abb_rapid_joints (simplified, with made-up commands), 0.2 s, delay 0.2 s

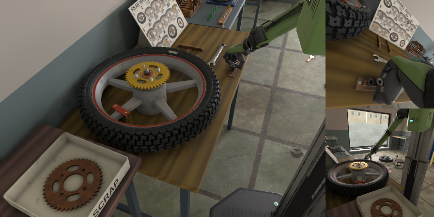R joints -35 45 74 -18 70, 216 -547 18, -3 -4 -100, 80 -61 0, 13, tips 17 27 106, 17 67 108, 6 43 74, -10 40 66. Torso joints 896. Base. Camera 287 535 777, 19 -69 -70, -98 -21 -6
MoveAbsJ [-35.2,45.4,73.8,-17.5,70.3], v10, fine, tool0;
g_MoveTo 13.1;
Set_thumb [17.0,27.1,106.0];
Set_index [17.4,66.9,107.7];
Set_middle [6.4,43.4,73.8];
Set_ring [-9.9,40.2,66.3];
Set_torso [896.2];
Set_base [0.0,0.0,0.0];

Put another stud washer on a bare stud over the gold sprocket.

MoveAbsJ [-35.2,45.5,73.9,-17.5,70.4], v10, fine, tool0;
g_MoveTo 4.6;
Set_thumb [18.0,31.6,106.1];
Set_index [18.1,58.5,107.8];
Set_middle [6.4,43.5,73.5];
Set_ring [-9.9,39.7,65.7];
Set_base [0.1,0.0,0.0];
